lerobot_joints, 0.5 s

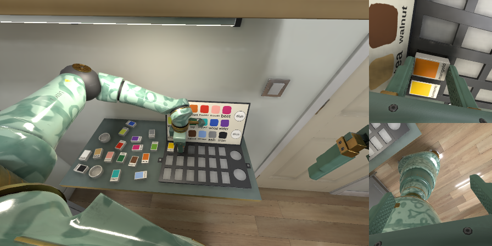R joints 107 50 -72 132 -111 131 -140, 294 -186 346, 0 0 -100, 0 -100 0, 110. L joints 89 38 -114 99 -119 75 152, 443 197 39, 0 0 -100, -94 -34 0, 47. Torso joints 429. Base. Head 24 46. Camera 112 33 567, 63 28 -72, 41 -91 0
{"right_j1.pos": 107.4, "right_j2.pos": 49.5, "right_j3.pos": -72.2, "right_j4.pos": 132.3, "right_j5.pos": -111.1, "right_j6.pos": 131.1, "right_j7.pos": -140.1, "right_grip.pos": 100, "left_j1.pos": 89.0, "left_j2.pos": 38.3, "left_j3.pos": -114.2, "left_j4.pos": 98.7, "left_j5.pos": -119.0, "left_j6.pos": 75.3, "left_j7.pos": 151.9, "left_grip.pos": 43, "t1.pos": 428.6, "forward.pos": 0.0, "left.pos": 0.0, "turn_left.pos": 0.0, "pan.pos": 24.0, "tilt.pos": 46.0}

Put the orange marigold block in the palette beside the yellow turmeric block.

{"right_j1.pos": 107.4, "right_j2.pos": 49.5, "right_j3.pos": -72.2, "right_j4.pos": 132.3, "right_j5.pos": -111.1, "right_j6.pos": 131.1, "right_j7.pos": -140.1, "right_grip.pos": 100, "left_j1.pos": 87.7, "left_j2.pos": 37.8, "left_j3.pos": -114.4, "left_j4.pos": 98.1, "left_j5.pos": -120.3, "left_j6.pos": 74.3, "left_j7.pos": 153.0, "left_grip.pos": 34, "t1.pos": 428.6, "forward.pos": 0.1, "left.pos": 0.1, "turn_left.pos": 0.0, "pan.pos": 23.9, "tilt.pos": 45.9}
